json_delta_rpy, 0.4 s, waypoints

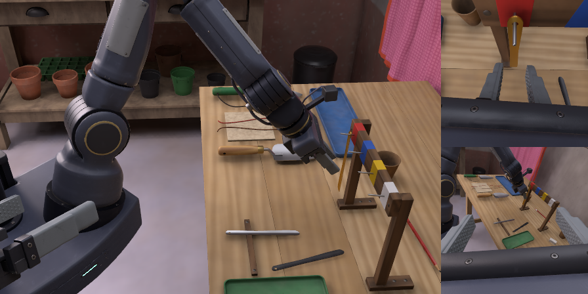R 393 -77 427, -14 97 -21, 91 21 35, 110. L 411 517 149, 44 46 -77, 67 -74 -6, 30. Camera 760 -226 773, -53 60 -60, 75 66 0

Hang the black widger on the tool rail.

{"right": {"position": {"x": 0.2, "y": -0.4, "z": -0.1}}, "left": {"position": {"x": -13.3, "y": -47.2, "z": -7.7}, "rotation": {"roll": 9.3, "pitch": 20.2, "yaw": -18.7}}}
